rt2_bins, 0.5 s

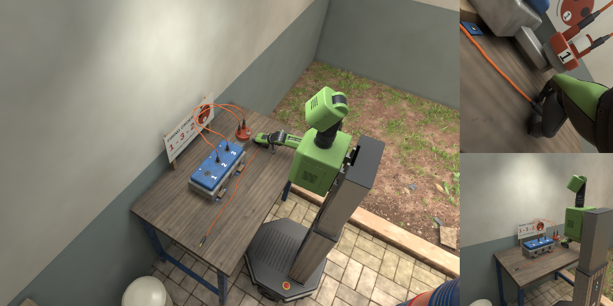R 403 -324 -2, 10 -30 -95, 100 3 9, 16, tips 16 25 106, 17 69 107, 6 44 74, -10 41 66. Base. Camera 11 792 1389, 30 -55 -78, -87 -49 1

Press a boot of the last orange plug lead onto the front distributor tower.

0 129 128 128 128 128 128 231 128 132 128 128 122 128 128 128 128 128 128 128 128 128 128
